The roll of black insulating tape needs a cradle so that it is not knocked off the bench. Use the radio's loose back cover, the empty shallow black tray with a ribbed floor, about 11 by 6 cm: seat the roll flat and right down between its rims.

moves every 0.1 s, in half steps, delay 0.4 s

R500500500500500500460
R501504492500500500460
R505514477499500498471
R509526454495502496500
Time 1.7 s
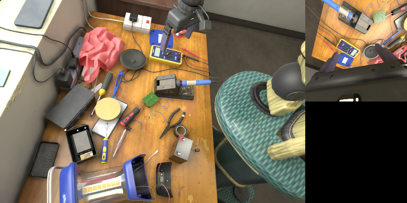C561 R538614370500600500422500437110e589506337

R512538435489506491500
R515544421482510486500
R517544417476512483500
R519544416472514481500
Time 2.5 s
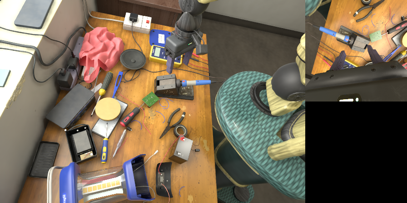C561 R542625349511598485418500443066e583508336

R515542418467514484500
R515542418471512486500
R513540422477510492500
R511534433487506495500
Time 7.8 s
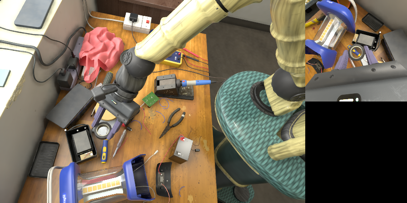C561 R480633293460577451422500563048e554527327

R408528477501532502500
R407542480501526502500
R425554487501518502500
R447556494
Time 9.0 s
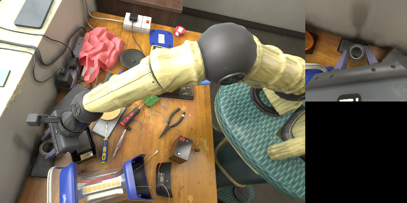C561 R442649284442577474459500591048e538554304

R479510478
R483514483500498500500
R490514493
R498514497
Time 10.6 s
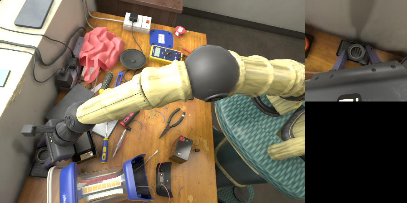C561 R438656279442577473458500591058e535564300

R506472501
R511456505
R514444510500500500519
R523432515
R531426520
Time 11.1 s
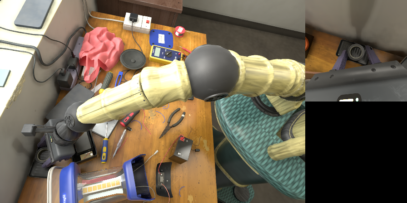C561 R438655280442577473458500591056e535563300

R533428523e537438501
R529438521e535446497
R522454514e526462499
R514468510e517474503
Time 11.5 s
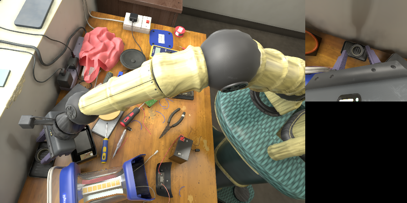C561 R442644281442577473458500591056e539553301

R507486507e508488501
Re503498500
R500500500
hold
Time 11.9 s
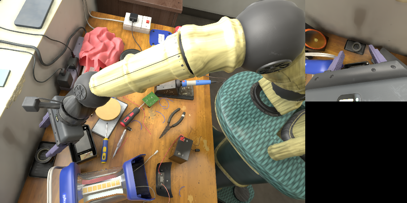C561 R448630286442577473458500591075e547541302

hold
hold
hold
hold
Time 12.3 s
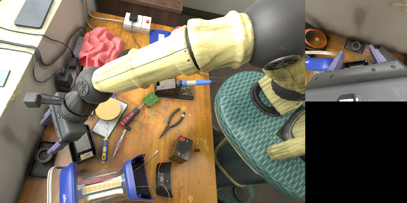C561 R449629287442577473458500591075e548540302

hold
hold
hold
hold
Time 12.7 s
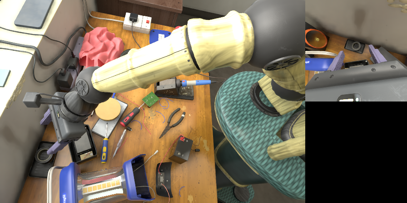C561 R449628286442577473458500591075e548539302

hold
hold
hold
hold
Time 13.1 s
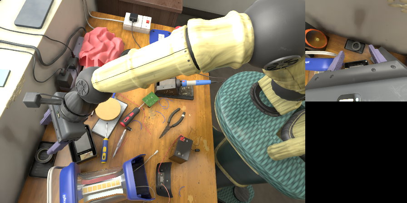C561 R449628286442577473458500591075e548540302

done
